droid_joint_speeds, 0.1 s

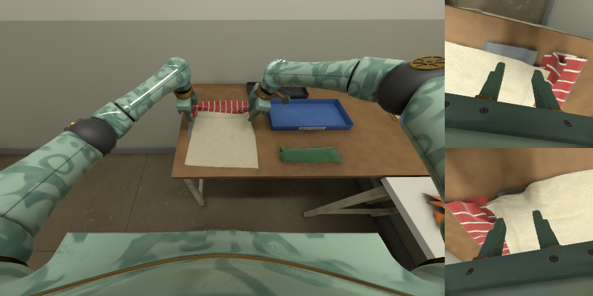R joints 95 22 -112 67 120 -62 -34, 608 -121 76, 13 24 -96, -99 -1 -14, 42. L joints 68 16 -58 66 86 -112 -14, 605 141 77, 13 2 -99, 99 0 13, 42. Torso joints 324. Base. Head 0 58. Camera 140 0 545, 53 0 -85, 0 -100 0

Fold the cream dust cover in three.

[0.24, -0.04, -0.35, 0.65, -0.12, -0.33, 0.87, 0.62, -0.23, 0.32, -0.12, 0.79, 0.51, -0.45, 0.69, 0.62, 0.000, 0.000, 0.000, 0.00, 0.00, 0.00]
